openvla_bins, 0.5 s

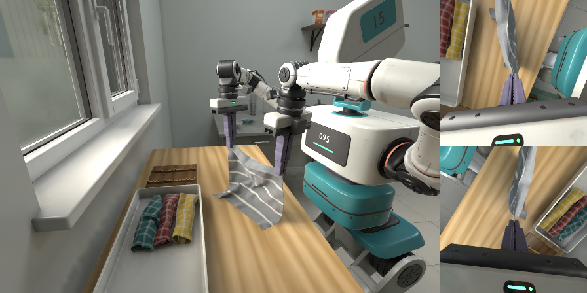R 39 -9 854, 6 96 27, -82 20 -53, 2. L 169 65 661, -4 91 41, 85 -19 50, 2. Base. Camera 485, -1 -94 -34

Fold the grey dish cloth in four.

139 95 99 126 135 138 0 137 93 96 123 131 133 0 128 128 128
